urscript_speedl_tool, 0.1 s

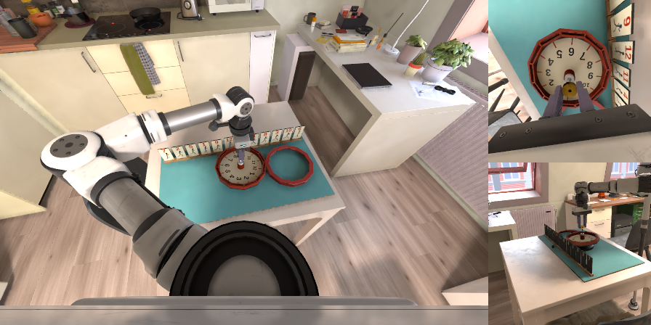R -13 524 420, 0 100 0, -18 0 98, 26. Base. Head 0 54. Camera 1421, 0 81 59, 100 0 0

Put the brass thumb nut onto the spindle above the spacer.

speedl(in_tool([0.010, 0.002, 0.010, 0.00, 0.00, 0.00]), a=5)
rq_move(255)
set_base([0.000, 0.000, 0.00])
set_head([0.00, 0.00])
